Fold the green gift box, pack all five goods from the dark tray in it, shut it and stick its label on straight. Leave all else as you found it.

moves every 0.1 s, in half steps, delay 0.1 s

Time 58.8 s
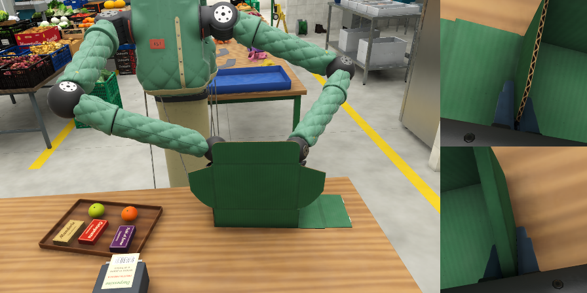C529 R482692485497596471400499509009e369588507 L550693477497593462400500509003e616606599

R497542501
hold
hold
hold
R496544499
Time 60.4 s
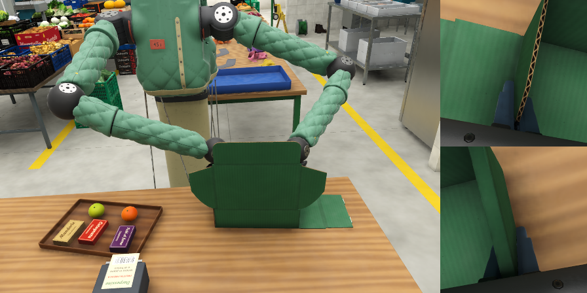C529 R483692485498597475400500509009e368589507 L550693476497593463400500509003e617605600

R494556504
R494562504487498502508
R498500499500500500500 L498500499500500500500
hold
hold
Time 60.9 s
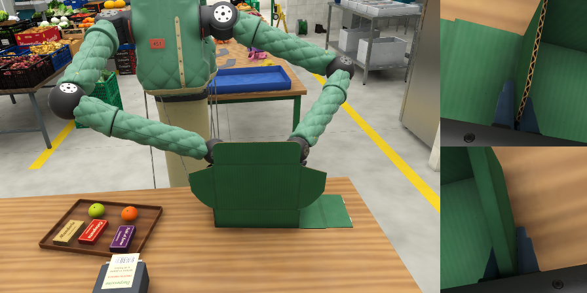C529 R483693486498598478400500509010e368590508 L550693476497593463400500508003e616606599

hold
hold
R501504504496500499490 L497498503500500500530
L497496503
L497484503
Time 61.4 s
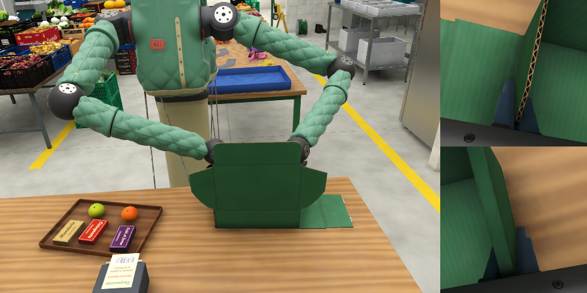C529 R483693485498597477400500508009e368589507 L550693476497593463400500508002e617605600

L497466501
R499504504 L499432502
L501404503
L510394501
L525402502502500501500
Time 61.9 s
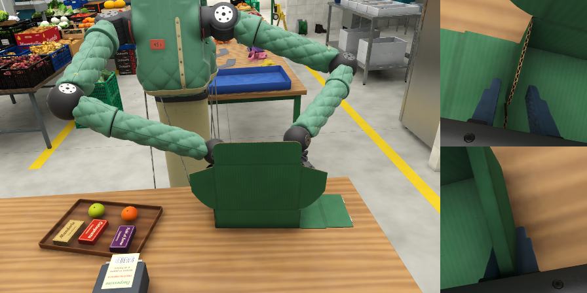C529 R483693485498597477400500508009e368589507 L551680476497593463400500508033e619600601

L556432504510500508500
L582468506522502518490
L597492507527502521500e507476504
L601504506527502520483
L597508507525504519500
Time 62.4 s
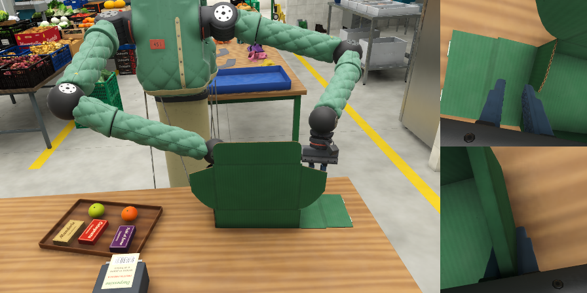C529 R483693485498597477400500508009e368589507 L568666477487596476401489508023e624589605

L599508507527506520491
L601504508527506520500
L592504507523506518500
L555502505515504511500
L517498506
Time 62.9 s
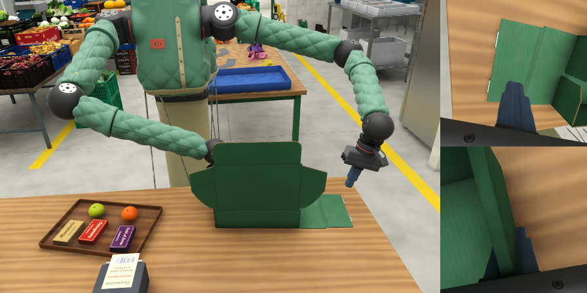C529 R483693485498597477400500508009e368589507 L592668478470595498405470508000e623590603

L499496504
hold
hold
hold
L498498499
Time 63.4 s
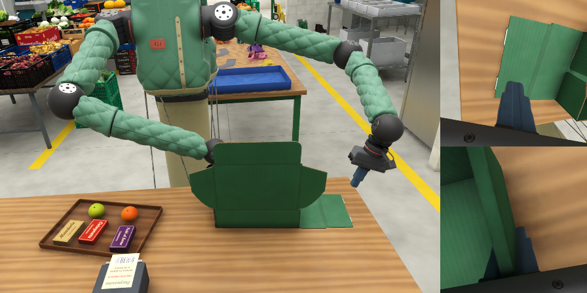C529 R483693485498597478400500508009e368589507 L597668479467594503406467508000e622590602

hold
hold
L497496501
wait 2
R499504504497500491500 L509506503
R499506504496500480500 L520514504499498502500
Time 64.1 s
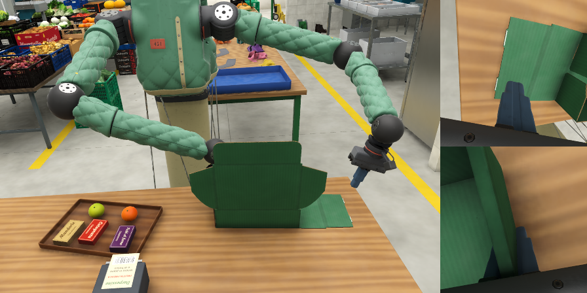C529 R483693485499597477400501508009e368589507 L597669478467594503406467508000e622590602

R497506503495502475500 L518522504500498506500
R497508503495502477500 L510528501501500509500
R497508503494500485500 L499548502501500511500
R497508501496500494500 L489560503500500513500e479540474
R499508502 L458544505500500513500e482532477
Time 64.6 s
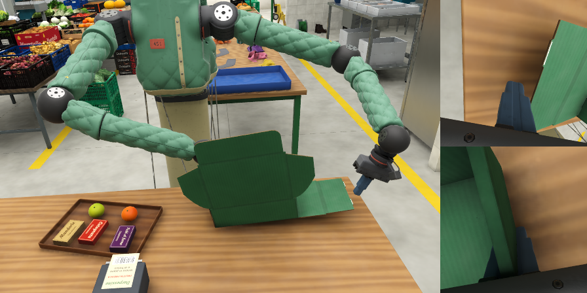C529 R483693485515596476402517509009e358592509 L600679479460592503409460507000e621594601

L430508507501500511510
R499508502498500506500 L428478508501500509508
R501508503498500514500 L434460508501500511518
R511510504498500514500 L424454507501500515500
R509512503497500509500 L433450505501500515526
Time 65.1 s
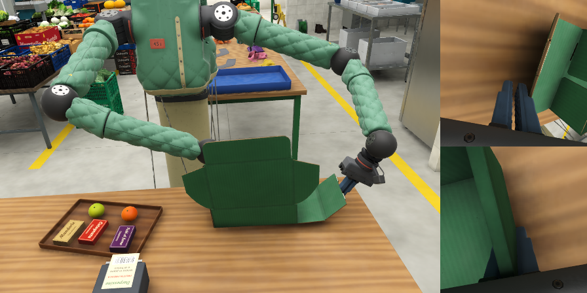C529 R482693485504597477401507509009e362591508 L584677480451587504413450507008e620596601

R506516502497500508500 L429452506501500515500
R506520502496498505500 L420458507501500515515
R504520501496498501500 L418474507500500513500
L416490506499500510510e489520484
L416510506e486522479
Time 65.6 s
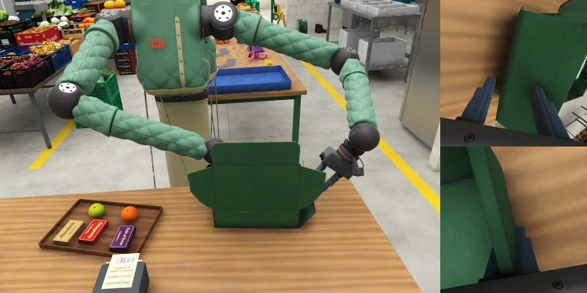C529 R482693485497597478400499509009e368589508 L567668481441581505420441506046e620597601

L422522506500500500513
L429536506500500487500
L435546506498500474509
L454542506497500470500
L476534503496498473500
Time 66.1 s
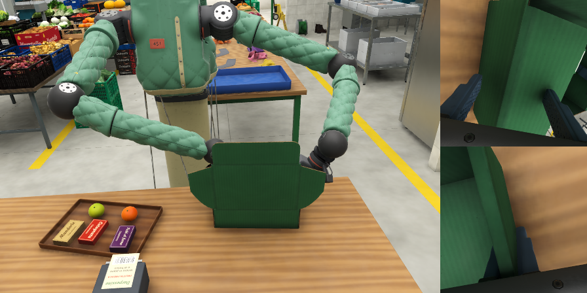C529 R482693485497597478400499509009e368589507 L546676483448586504415448507079e617601597

L487538500492496474500
L495542496484494472489
L504544495480494472500
L512540496480494472471
L518530496479494474500
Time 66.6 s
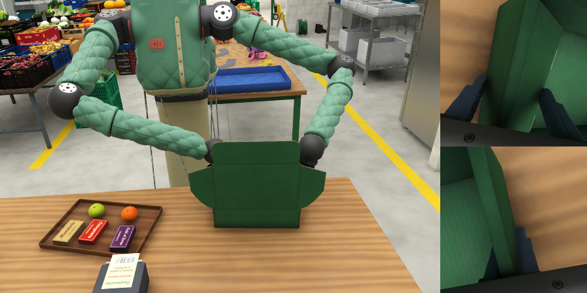C529 R482693485497597477400499508009e368589507 L545687482471595491404471507059e616603596

L515522494480496479490
L519504494482498479484
L519492494484498478475
L516486495486498479500
L511486497487500481490
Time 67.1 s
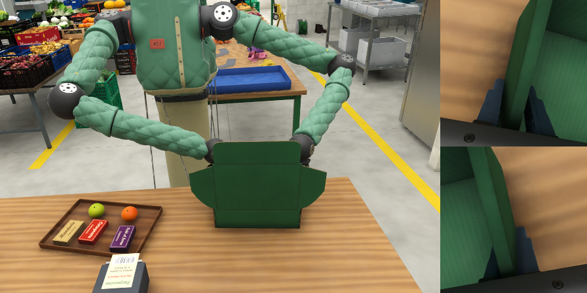C529 R483693485498597477400500508009e368589507 L549690480491596475401493508021e617603598

R499520504 L504490499493500489491
L503496499497500495491
L500498500499500497493
L497498501501498498495
L496496501500498500495
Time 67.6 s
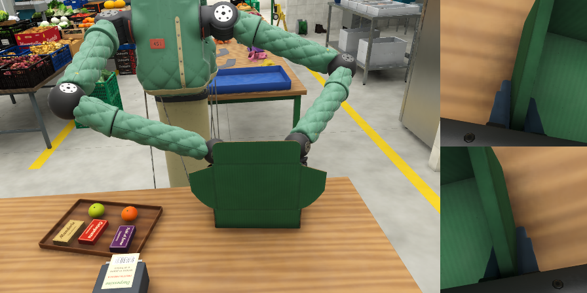C529 R483693485498597477400500509009e368589507 L551690480498596471400500508009e617603599

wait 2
L496506501500500500508
L496516501
L495524503500498500500
L495532503500498500508
L495536503e489518488
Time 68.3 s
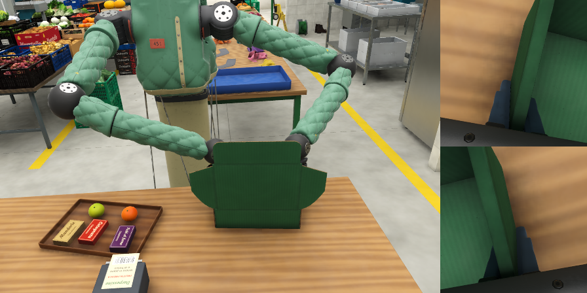C529 R483693485498597478400500509009e368589507 L551691480498595470400500508010e617603598

L495540503500498500508
L496540501
hold
hold
R499520504496500499523 L494536498494500500522
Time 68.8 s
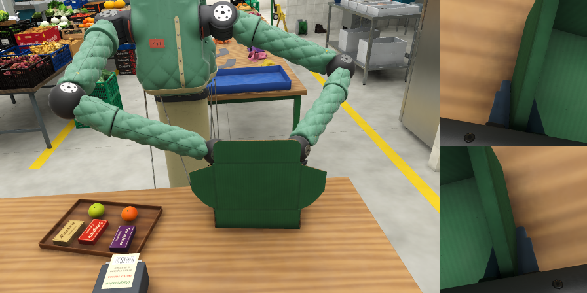C529 R483693485498597478400500509009e369590508 L551692480498596473400500508010e616604597

R499518504
hold
hold
R497510501 L494528498
R497496501 L494514498
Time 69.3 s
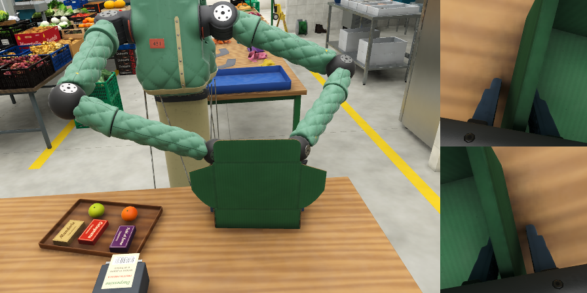C529 R483693485499598479400501509032e369590508 L551693480498596473400500508032e616604597

R499468504 L494486498
R499428508 L496448501
R498398512 L497412503496498501500
R496388513 L499392510
R497392516506500500500 L509398511504500499500
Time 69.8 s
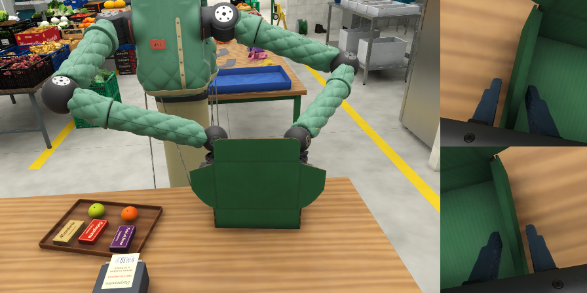C529 R483678486498597476400500509032e366582506 L551681479498596471400500507032e619600599

R501400517519500500500 L528410511515502499500
R503402511528500499500 L550430508523502499500
R501400509530502497500 L571450507528502499500e503470484
R500422506524502497500 L586470507528502497500e502478488
R498462506513500498500 L591484511527500496500
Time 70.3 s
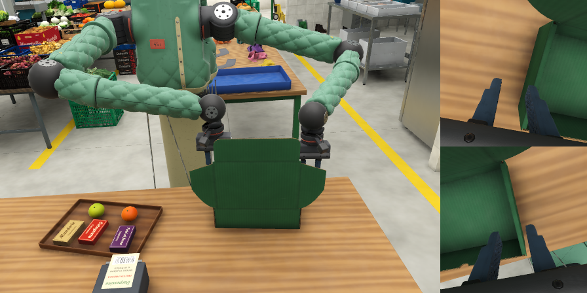C529 R484653489499600493400500509032e361569505 L561662482499599486400500509032e622589600

L572494511520500498500
L535496507
L507496504503500499500
hold
L496498501
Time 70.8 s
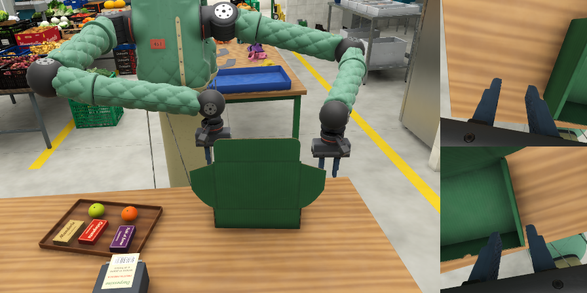C529 R484648489500600499400500509032e360568505 L576660483500600500400500509032e623586600

hold
hold
R497498503
hold
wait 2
B500503500
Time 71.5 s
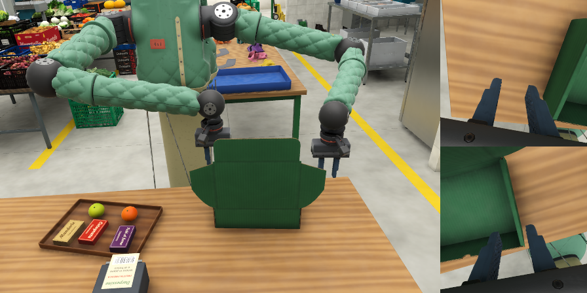C529 R484649489500600499400500509032e360568505 L576661483500600500400500509032e623587600

B502511500
B503521499
B503527499
B503527500
R499496504 B503522501
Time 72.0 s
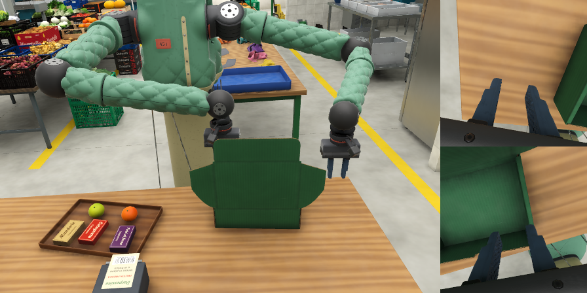C529 R493649488500600499400500509032e368568504 L585661482500600500400500509032e630587599

B502512500
hold
hold
hold
hold
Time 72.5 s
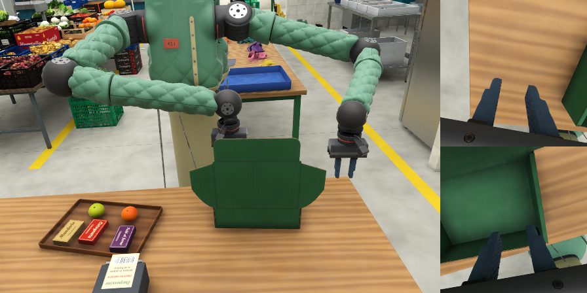C529 R496648488501600499400501509032e371568503 L588660481500600500400500509032e636586598

hold
hold
hold
hold
hold
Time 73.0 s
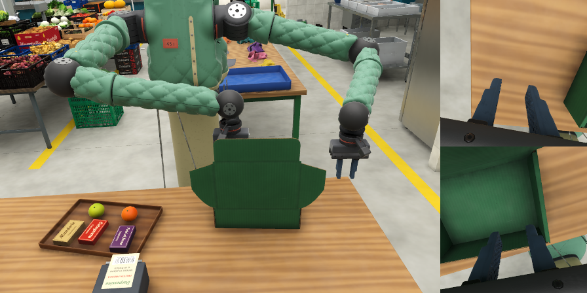C529 R498649488500600499400500509032e374568503 L590661481500600500400500509032e636587598

R441502508
R393510511 L499496504
R369512510498500499500
R370512510498500499508
R374514511
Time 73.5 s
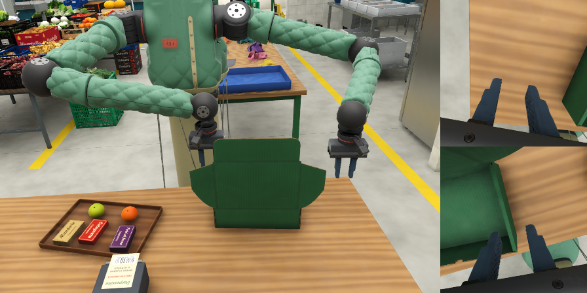C529 R475651489501600498400501509032e355568506 L589661481500600500400500509032e636586598

R374514511499500502518
R372512511e398494542
R372512511499500502511
R372512511
R370514512498500499510
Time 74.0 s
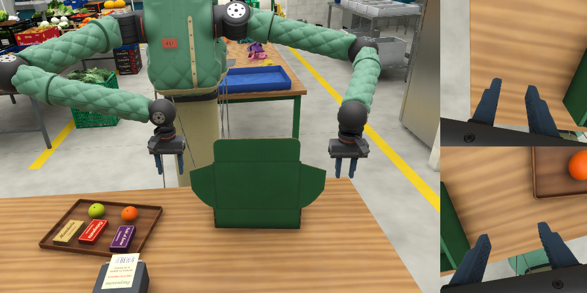C529 R442655492500600497400500509061e325567518 L589661481500600500400500509032e636586598

R370514510
R368514509499500502503e408496569
R372512511499500502500e416492569
R372512511e419494574
R374512511e421498579
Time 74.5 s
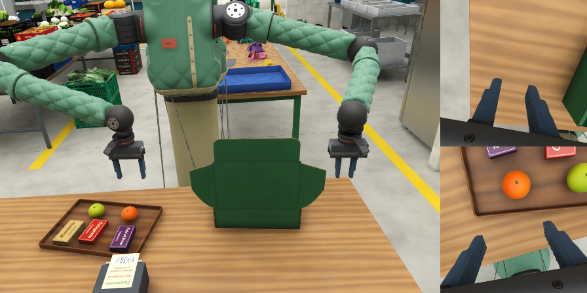C529 R407659494500600496400500509074e297566538 L589661481500600500400500509032e636586598

R372512511498500499500e426494583
R374514511
R379512511497502501500
R424506507
R476500503
